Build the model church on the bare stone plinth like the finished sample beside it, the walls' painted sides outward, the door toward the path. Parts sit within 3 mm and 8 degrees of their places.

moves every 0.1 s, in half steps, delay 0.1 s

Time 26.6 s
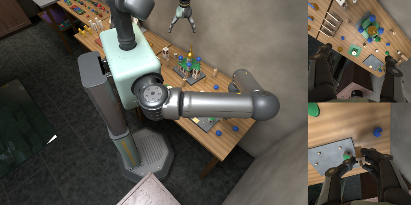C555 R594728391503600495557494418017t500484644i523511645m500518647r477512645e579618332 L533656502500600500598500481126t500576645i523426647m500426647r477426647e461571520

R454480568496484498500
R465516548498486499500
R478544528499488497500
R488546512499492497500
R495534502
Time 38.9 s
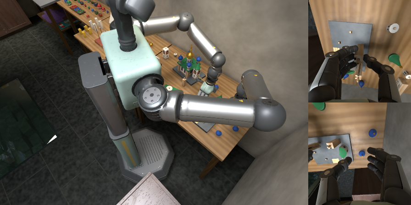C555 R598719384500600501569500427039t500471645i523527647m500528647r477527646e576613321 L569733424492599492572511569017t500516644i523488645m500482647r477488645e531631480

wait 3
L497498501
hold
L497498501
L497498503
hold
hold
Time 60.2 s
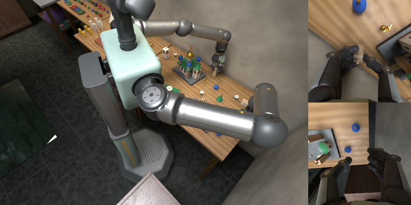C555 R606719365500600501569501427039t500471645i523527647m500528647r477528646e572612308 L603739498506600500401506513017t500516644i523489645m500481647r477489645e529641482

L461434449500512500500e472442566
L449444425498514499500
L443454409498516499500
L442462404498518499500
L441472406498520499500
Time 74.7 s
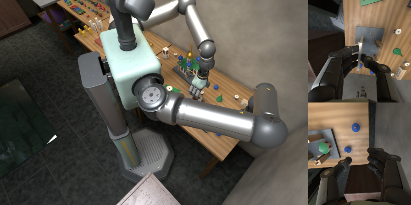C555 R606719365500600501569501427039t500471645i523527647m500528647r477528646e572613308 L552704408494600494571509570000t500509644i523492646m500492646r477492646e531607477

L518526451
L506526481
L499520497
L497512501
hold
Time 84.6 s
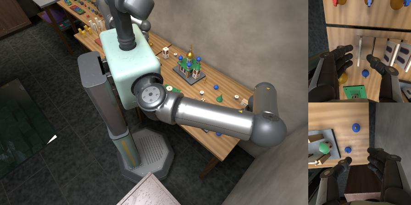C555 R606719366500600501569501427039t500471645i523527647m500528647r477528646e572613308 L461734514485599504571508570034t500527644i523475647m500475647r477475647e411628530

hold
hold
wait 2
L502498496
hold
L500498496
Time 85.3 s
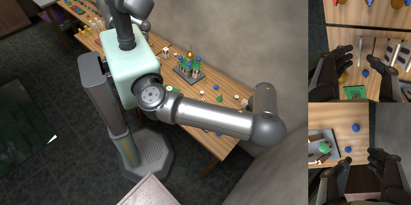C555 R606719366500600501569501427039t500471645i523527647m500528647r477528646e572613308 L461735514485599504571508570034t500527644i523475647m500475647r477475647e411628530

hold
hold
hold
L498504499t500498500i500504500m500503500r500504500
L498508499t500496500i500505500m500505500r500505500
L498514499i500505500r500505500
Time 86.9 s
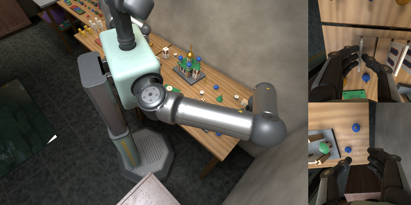C555 R606719366500600501569501427039t500471645i523527647m500528647r477528646e572613308 L460741514485599504571508570007t500514645i523491647m500490647r477491647e415628532

Lt500499500i500505500m500505500r500501500
L499496497t500489495i500506498m500505498r500506497
L500484500t500478488i500511494m500510495r500512494
L501468498t500469481i500515492m500514492r500517491
L507442494499496491500i500514492
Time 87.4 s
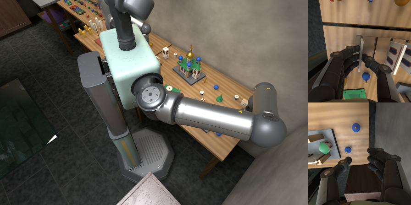C555 R606719366500600501569501427039t500471645i523527647m500528647r477528646e572613308 L461739514485599504571508570001t500512645i523494647m500494646r477494647e414628531

L514422486499490482500i500515492m500515492r500517491
L533418473494484478500m500515493e454482476
L559426457491480479500i500516492e492488499
L578444448486478486500
L588458444483478493500
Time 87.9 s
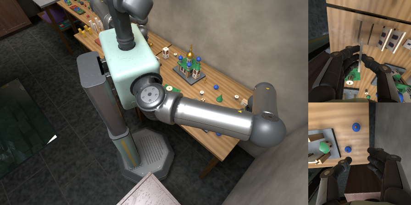C555 R605719365500600501569501427039t500471645i523527647m500528647r477528646e572612308 L471720507501600499562500578000t500511644i523494646m500494646r477494646e404625526

L589470442484476502500
L591478438484474506500
L592482436485472509500
L592484436485470509500
L590488434487470510500
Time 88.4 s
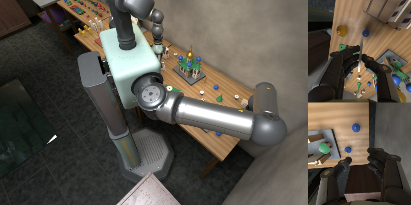C555 R606719366500600501569501427039t500471645i523527647m500528647r477527646e572612308 L497713491500599485541514590000t500511644i523494646m500494646r477494646e433626537

L591490432488468512500e636498502
L588490428490468513500e634486491
L585488425493466512500e625484481
L581488421493466512500e616492472
L576490421493468512500e606500468
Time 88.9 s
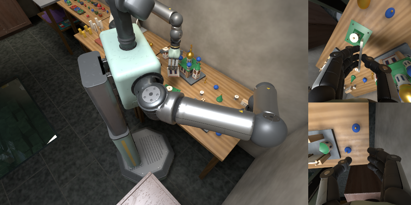C555 R606719366500600501569501427039t500471645i523527647m500528647r477528646e572612308 L521710472494597475511525596000t500511644i523494646m500494646r477494646e468624537

L576490417495466513500e606502458
L571490417497466512500e600502453
L573488413497466512500
L571488413497468512500
L567490411498468510500
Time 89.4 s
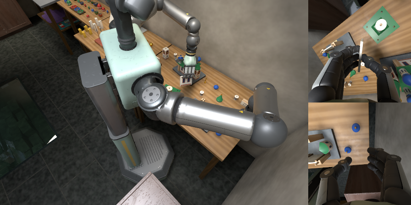C555 R606719365500600501569501427039t500471645i523527647m500528647r477528646e572612308 L542708449491595469477528593000t500511644i523494646m500494646r477494646e496624525

L565490412499468508500
L563490411499470508500
L562490409499470508500e571500423
L561488406501472509500e568490414
L560488408506474507500e566482404
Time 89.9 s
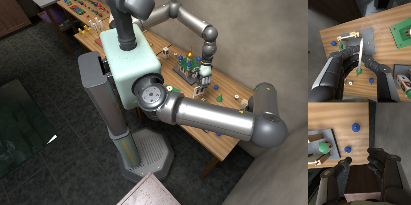C555 R606719365500600501569501427039t500471645i523527647m500528647r477528646e572613308 L561706424491594466449525582000t500511644i523494646m500494646r477494646e517626506

L561490406511476505500e564480388
L556496406514478502500e554466375
L550506417518480499500e542466372
L541518433521484496500e531488379
L524524458518490494500e518504410
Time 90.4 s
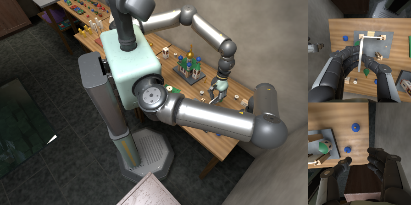C555 R606719365500600501569501427039t500471645i523527647m500528647r477528646e572613308 L577706400494597477432513572000t500511644i523494646m500494646r477494646e533619474

L508524482511494494500
L500522500506496496500
L497514503
L497504503500500500500
hold
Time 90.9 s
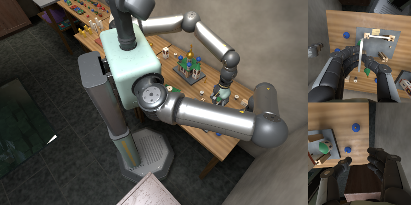C555 R606719366500600501569501427039t500471645i523527647m500528647r477527646e572612308 L580711396498599484429509570000t500511644i523494646m500494646r477494646e535621462

hold
hold
hold
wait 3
L495498502
L494498504
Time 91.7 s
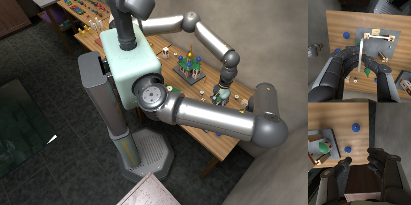C555 R606719365500600501569501427039t500471645i523527647m500528647r477528646e572612308 L580711396497599484430509570000t500511644i523494646m500494646r477494646e535621462

hold
hold
hold
L491502505t500472484
L485504511
L484504513500502500500
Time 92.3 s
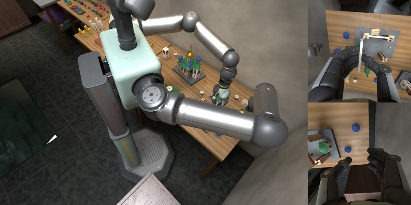C555 R606719365500600501569501427039t500471645i523527647m500528647r477528646e572612308 L579712397497599484430509570000t500511644i523494646m500494646r477494646e535621463

L487502510
L493508506
L495512502
L496514500
L497514501
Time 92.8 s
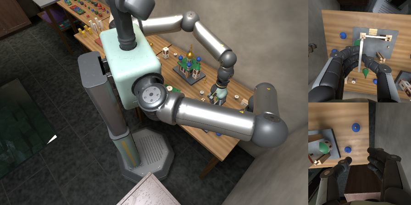C555 R606719365500600501569501427039t500471645i523527647m500528647r477528646e572612308 L577714399497599485430509571000t500511644i523494646m500494646r477494646e535622465

L497510501
L497506501
hold
hold
hold
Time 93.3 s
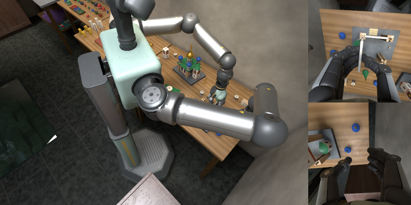C555 R606719365500600501569501427039t500471645i523527647m500528647r477528646e572612308 L577717399497599485430509571000t500511644i523494646m500494646r477494646e535624465

hold
L497500501
L497504501
L496508500
L496510500
L497508501
hold
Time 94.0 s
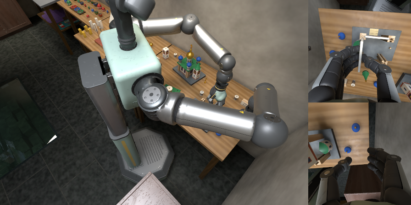C555 R606719365500600501569501427039t500471645i523527647m500528647r477528646e572612308 L577719398497599485430509571000t500511644i523494646m500494646r477494646e535625464

hold
hold
L497504503
L497510503
L497516501498500499500
L496522500
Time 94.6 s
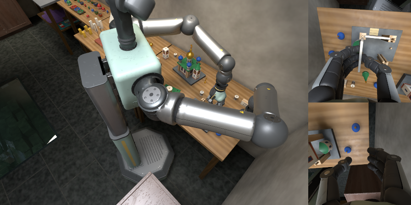C555 R606719365500600501569501427039t500471645i523527647m500528647r477528646e572612308 L577721399497599484430509571000t500511644i523494646m500494646r477494646e535626464

L496536500
L497548501
L497550501
L496546500
L497534501
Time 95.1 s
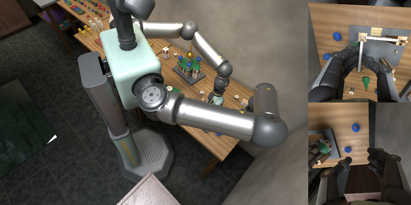C555 R606719365500600501569501427039t500471645i523527647m500528647r477528646e572612308 L577731399497599484430509571000t500511644i523494646m500494646r477494646e535633463

L497522501
L497514501e502502490
L497508501e501500492
hold
hold
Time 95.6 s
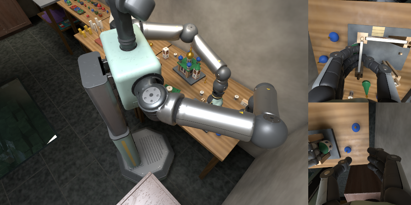C555 R606719365500600501569501427039t500471645i523527647m500528647r477528646e572613308 L577738398497599484430510571000t500511644i523494646m500494646r477494646e535636461

hold
Lt500485493i500509496m500508496r500509496
L497498501t500501500i500501500m500501500r500501500
Li500499500m500499500r500499500
hold
L497496501t500500499i500499500m500499500r500499500
L495494502i500499500m500499500r500499500
L496490500t500504500i500495500m500495500r500495500
L497490501t500508500i500491500m500491500r500490500
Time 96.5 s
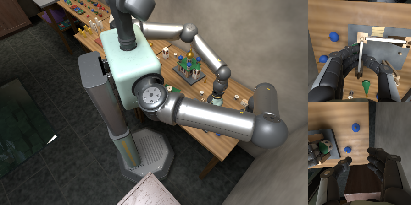C555 R606719365500600501569501427039t500471645i523527647m500528647r477527646e572613308 L577737399497599484430510571005t500514644i523491647m500491647r477491647e535636462

Li500492500m500492500r500492500
L497496501t500504500i500495500m500495500
Lt500500501
hold
L497496503t500501500i500497500m500497500r500497500
L497484503t500505500i500494500m500493500r500494500
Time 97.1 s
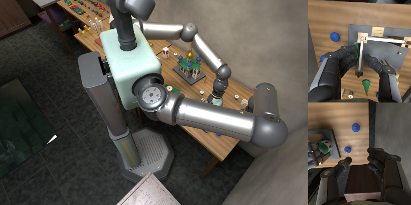C555 R606719365500600501569501427039t500471645i523527647m500528647r477528646e572612308 L577736398497599484430510571019t500520645i523483647m500483647r477483647e535635462

L494468504t500507500i500492500m500492500r500492500
L482454518500506500500
L468450541500512500500
L451462566500518500500
L438478587499522502500e478476590
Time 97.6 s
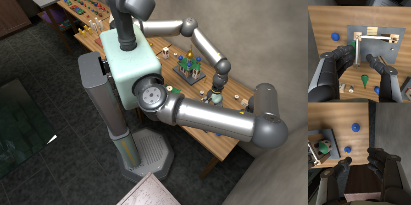C555 R606719365500600501569501427039t500471645i523527647m500528647r477528646e572612308 L574727402497599484433510574033t500526645i523476647m500476647r477475647e534630469

L433492593499526502500e471478590
L431498593500526500500
L429500592502528501500
L432500591501530503500
L431498593501532503500e455478572
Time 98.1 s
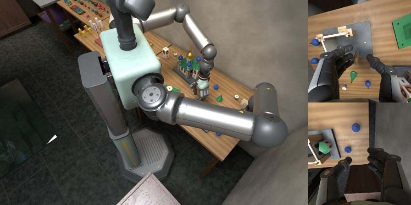C555 R606719365500600501569501427039t500471645i523527647m500528647r477528646e572612308 L556725426493599485452510587034t500526645i523475647m500475647r477475647e525625494

L431498593502534501500
L432500591500534500500
L432500591500536500500
L431500593502536501500
L431498593502536501500e436480554
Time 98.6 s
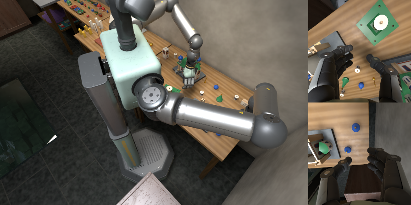C555 R606719365500600501569501427039t500471645i523527647m500528647r477528646e572613308 L538725451489599489482509598034t500526645i523475647m500475647r477475647e510620514

L431500593501536503500e433480552
L432500591501536503500e430484549
L433500589502536501500
L434500592500536500500
L431498593500536500500
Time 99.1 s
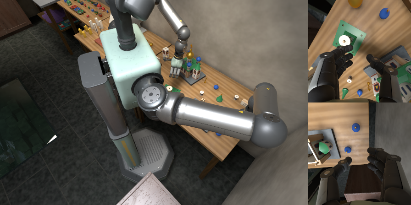C555 R606719365500600501569501427039t500471645i523527647m500528647r477528646e572613308 L519725476485599494516508598034t500526645i523475647m500475647r477475647e490616528

L431498593502536501500
L432500591502534501500e406498528
L433500587503532499500e394510525
L432498591503532499500e386524518
L432500591502530501500
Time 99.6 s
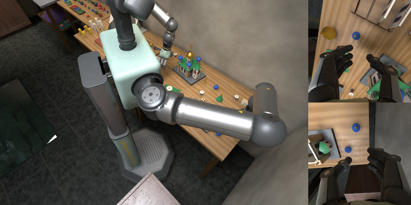C555 R606719366500600501569501427039t500471645i523527647m500528647r477527646e572613308 L503725498484599499544508590034t500526645i523475647m500475647r477475647e461617538

L432502591502528501500
L435506590502526501500
L441516579502522501500
L448528567502518501500
L467532543502514501500
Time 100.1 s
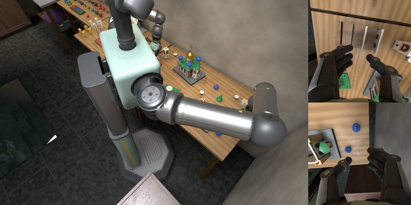C555 R606719366500600501569501427039t500471645i523527647m500528647r477528646e572613308 L483727525485599503566508574034t500526645i523475647m500475647r477475647e431625537

L483528519500508500500
L496520505
L499512497
L500506496
hold
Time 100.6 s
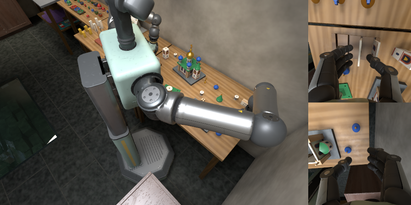C555 R606719366500600501569501427039t500471645i523527647m500528647r477528646e572613308 L478734531485599504571508570034t500526645i523475647m500475647r477475647e427627536

hold
hold
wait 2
L500496496e503504499
Le504504500
L499498497
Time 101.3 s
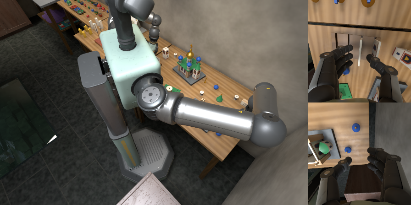C555 R606719366500600501569501427039t500471645i523527647m500528647r477527646e572613308 L479734531485599504571508570034t500526645i523475647m500475647r477475647e427627536

hold
hold
L499502497t500497500i500502500m500502500r500503500
L498508499500502500500t500494500i500506500m500505500r500506500
L498514499
L499518497t500494500i500506500m500505500r500506500
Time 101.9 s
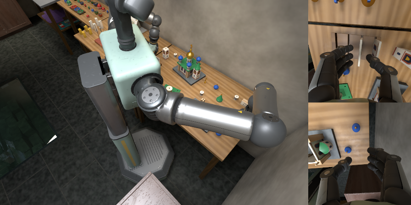C555 R606719366500600501569501427039t500471645i523527647m500528647r477528646e572613308 L479735531485599504571508569031t500525645i523477647m500477647r477477647e428627536

L499516497t500494500i500506500m500505500r500506500
L498512499t500494500i500506500m500505500r500506500
L498508499t500494500i500506500m500505500r500506500
L499506497t500494500i500506500m500505500r500506500e504506500
L499504497t500494500i500506500m500505500r500506500e503506499
